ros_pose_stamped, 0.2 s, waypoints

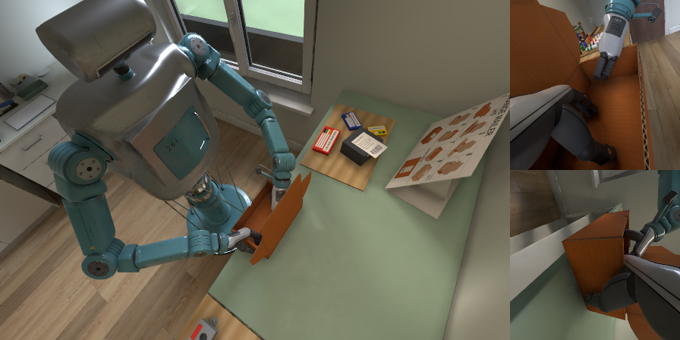R 451 -163 783, 63 -11 -77, 16 99 0, 5, tips 17 42 124, 21 61 124, 5 63 123. L 445 -7 778, -18 -14 -97, -52 86 -3, 66, tips 16 -5 124, 21 -87 126, 4 -86 124. Base. Camera 655 -280 1638, -36 41 -84, 87 47 -15
right_pose: {position: {x: 0.4505, y: -0.1633, z: 0.7832}, orientation: {x: 0.077, y: 0.937, z: -0.029, w: 0.340}}
right_gripper: {position: 0.0047}
right_thumb: {thumb_x: 0.0169, thumb_y: 0.0423, thumb_z: 0.1241}
right_index: {index_x: 0.0207, index_y: 0.0608, index_z: 0.1239}
right_middle: {middle_x: 0.0046, middle_y: 0.0632, middle_z: 0.1228}
left_pose: {position: {x: 0.4451, y: -0.0068, z: 0.7785}, orientation: {x: 0.264, y: -0.958, z: 0.046, w: 0.104}}
left_gripper: {position: 0.0664}
left_thumb: {thumb_x: 0.0157, thumb_y: -0.0051, thumb_z: 0.1241}
left_index: {index_x: 0.0211, index_y: -0.0872, index_z: 0.1256}
left_middle: {middle_x: 0.0043, middle_y: -0.0857, middle_z: 0.1242}
base: {forward: 0.0000, left: 0.0000, turn_left: 0.000}

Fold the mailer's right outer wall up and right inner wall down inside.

right_pose: {position: {x: 0.4508, y: -0.1610, z: 0.7795}, orientation: {x: 0.071, y: 0.932, z: -0.028, w: 0.354}}
right_gripper: {position: 0.0000}
right_thumb: {thumb_x: 0.0181, thumb_y: 0.0661, thumb_z: 0.1127}
right_index: {index_x: 0.0199, index_y: 0.0506, index_z: 0.1199}
right_middle: {middle_x: 0.0046, middle_y: 0.0627, middle_z: 0.1220}
left_pose: {position: {x: 0.4441, y: -0.0064, z: 0.7750}, orientation: {x: 0.260, y: -0.958, z: 0.050, w: 0.106}}
left_gripper: {position: 0.0662}
left_thumb: {thumb_x: 0.0152, thumb_y: -0.0062, thumb_z: 0.1242}
left_middle: {middle_x: 0.0045, middle_y: -0.0875, middle_z: 0.1248}
base: {forward: 0.0263, left: -0.0098, turn_left: 0.016}
